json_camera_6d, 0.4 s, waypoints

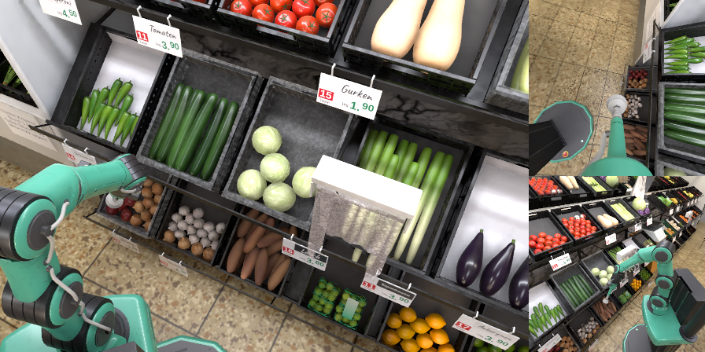R -399 65 1152, -40 26 88, 21 -91 36, 40. Camera 2028, -2 -57 -82
{"arm": {"position": [-0.399, 0.065, 1.152], "rotation": [-0.891, -0.334, -0.307, 0.214, -0.907, 0.364], "gripper": 0.040}}

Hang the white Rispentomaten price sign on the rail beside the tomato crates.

{"arm": {"position": [-0.396, 0.122, 1.235], "rotation": [-0.891, -0.334, -0.307, 0.214, -0.907, 0.364], "gripper": 0.040}}
